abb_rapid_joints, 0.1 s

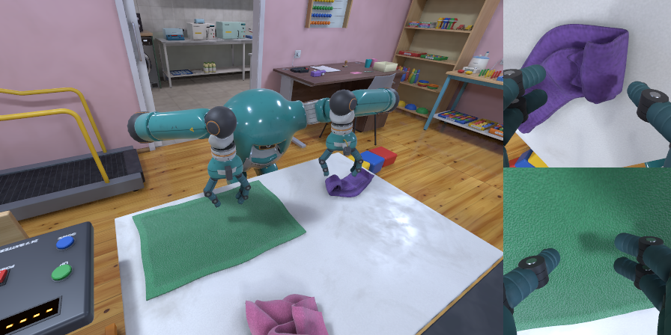R joints 141 88 -77 98 111 -103 -44, 538 -292 830, 0 5 -100, 3 100 5, 46, tips 0 -32 146, 12 31 147, -12 31 147. L joints 151 57 -81 98 -73 105 -44, 526 98 837, 9 17 -98, -46 -87 -19, 69, tips 0 44 146, 12 -42 147, -12 -43 146. Torso joints 176. Base. Camera 1036 -423 1279, -78 31 -55, 35 94 3
T_ROB_R: MoveAbsJ [141.4,88.0,-77.0,98.0,110.8,-102.8,-43.9], vmax, fine, tool0;
T_ROB_R: g_MoveTo 46.0;
T_ROB_R: Set_thumb [0.0,-32.2,145.6];
T_ROB_R: Set_index [11.5,31.0,146.8];
T_ROB_R: Set_middle [-11.5,31.0,146.6];
T_ROB_L: MoveAbsJ [150.8,56.8,-80.6,98.3,-73.0,105.1,-43.8], vmax, fine, tool0;
T_ROB_L: g_MoveTo 69.1;
T_ROB_L: Set_thumb [0.0,43.7,145.7];
T_ROB_L: Set_index [11.5,-42.4,146.8];
T_ROB_L: Set_middle [-11.5,-42.6,146.4];
Set_torso [175.5];
Set_base [0.0,0.0,0.0];

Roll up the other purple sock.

T_ROB_R: MoveAbsJ [141.3,88.0,-77.1,98.1,110.8,-102.6,-43.9], vmax, fine, tool0;
T_ROB_R: g_MoveTo 46.6;
T_ROB_R: Set_thumb [0.0,-32.3,145.6];
T_ROB_R: Set_index [11.5,31.4,146.9];
T_ROB_R: Set_middle [-11.5,31.8,146.6];
T_ROB_L: MoveAbsJ [155.4,46.4,-85.1,99.5,-77.3,110.7,-35.8], vmax, fine, tool0;
T_ROB_L: g_MoveTo 69.7;
T_ROB_L: Set_thumb [0.0,44.1,145.3];
T_ROB_L: Set_index [11.5,-42.9,146.4];
T_ROB_L: Set_middle [-11.5,-42.8,146.2];
